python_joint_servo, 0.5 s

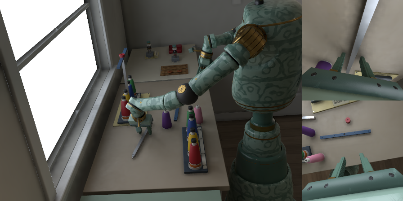R joints 44 43 -65 131 76 -111 -90, 368 -139 171, 32 12 -94, 35 -94 0, 42. L joints 50 25 -51 44 97 -81 -57, 545 251 18, 4 -37 -93, 99 13 0, 44. Torso joints 437. Base. Camera -159 1555 936, 40 -80 -45, -91 -39 -11
right.servo_j([0.767, 0.751, -1.136, 2.288, 1.318, -1.931, -1.575])
right.gripper.move(0.042)
left.servo_j([0.871, 0.444, -0.889, 0.766, 1.694, -1.407, -0.988])
left.gripper.move(0.044)
torso.move(0.437)
base.move(0.000, 0.000, 0.000)

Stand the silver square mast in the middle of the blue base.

left.servo_j([0.873, 0.441, -0.889, 0.758, 1.694, -1.406, -0.992])
left.gripper.move(0.007)
